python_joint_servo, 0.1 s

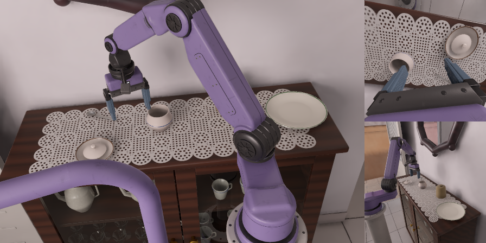R joints 18 -47 32 91 0 56 27, 490 166 111, 0 1 -100, -5 100 1, 94. Camera -377 272 771, 73 -22 -65, -35 -93 -8
arm.servo_j([0.306, -0.821, 0.564, 1.595, 0.006, 0.981, 0.464])
arm.gripper.move(0.094)

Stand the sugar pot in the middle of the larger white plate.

arm.servo_j([0.369, -0.796, 0.547, 1.633, 0.007, 0.959, 0.363])
